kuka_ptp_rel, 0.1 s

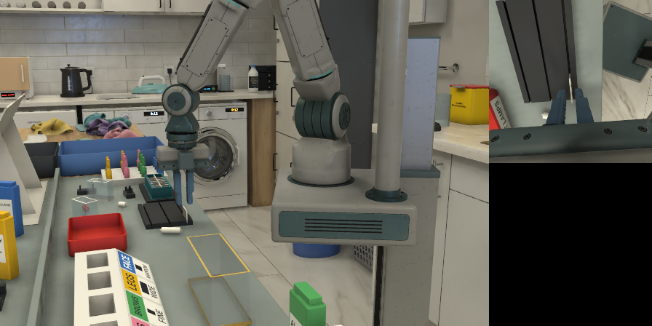R joints -63 24 -41 135 32 30 63, 371 160 55, 0 0 -100, -92 -40 0, 13. Torso joints 537. Base. Camera 110 1258 381, 11 -97 -21, -99 -11 -1

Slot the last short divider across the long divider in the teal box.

PTP_REL {A1 0.98, A2 0.73, A3 1.02, A4 0.03, A5 1.03, A6 -0.70, A7 -0.96}
